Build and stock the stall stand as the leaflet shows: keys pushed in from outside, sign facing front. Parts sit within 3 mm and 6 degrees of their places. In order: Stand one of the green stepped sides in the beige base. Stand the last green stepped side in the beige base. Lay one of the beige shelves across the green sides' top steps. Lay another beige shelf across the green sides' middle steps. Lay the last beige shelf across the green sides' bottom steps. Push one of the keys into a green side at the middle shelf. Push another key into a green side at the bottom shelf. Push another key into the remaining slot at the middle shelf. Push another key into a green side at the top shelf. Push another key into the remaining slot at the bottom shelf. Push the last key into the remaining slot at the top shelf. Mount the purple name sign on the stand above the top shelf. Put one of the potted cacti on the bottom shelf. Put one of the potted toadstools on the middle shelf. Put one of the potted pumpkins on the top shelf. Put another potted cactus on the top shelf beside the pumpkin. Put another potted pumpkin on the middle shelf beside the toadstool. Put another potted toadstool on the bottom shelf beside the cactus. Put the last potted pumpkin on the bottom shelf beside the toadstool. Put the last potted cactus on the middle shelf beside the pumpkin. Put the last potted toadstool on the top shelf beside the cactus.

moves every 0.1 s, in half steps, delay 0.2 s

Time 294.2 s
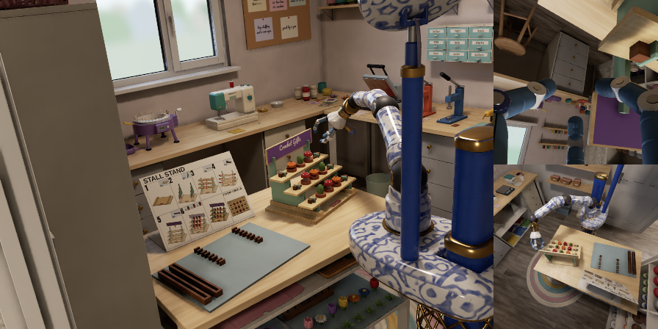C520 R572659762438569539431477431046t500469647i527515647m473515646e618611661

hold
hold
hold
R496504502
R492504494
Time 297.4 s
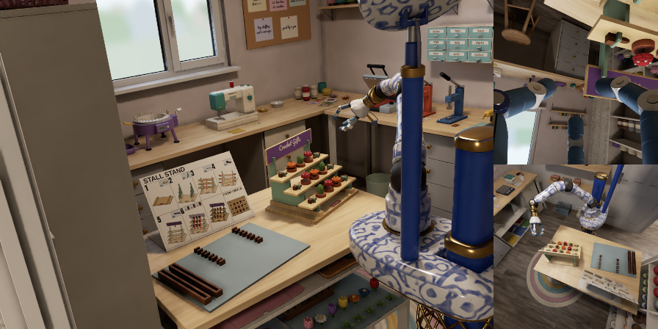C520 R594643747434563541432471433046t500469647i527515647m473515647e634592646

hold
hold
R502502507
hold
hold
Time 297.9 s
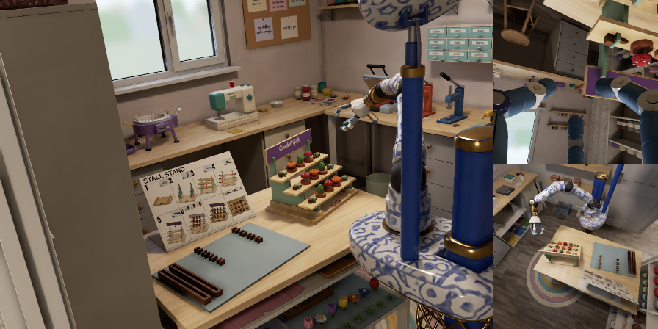C520 R594643747434563540432471433046t500469647i527515647m473515647e634593646

hold
hold
hold
hold
hold
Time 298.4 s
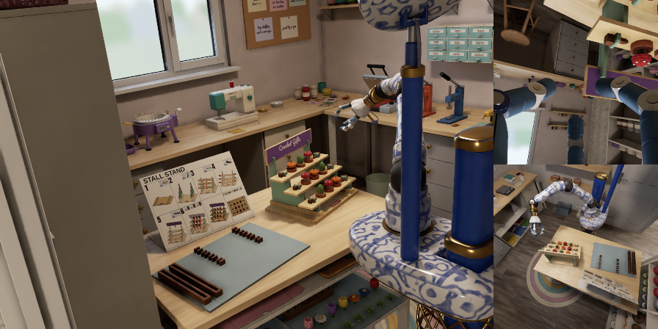C520 R595643747434563540432471433046t500469647i527515647m473515647e634593646

done
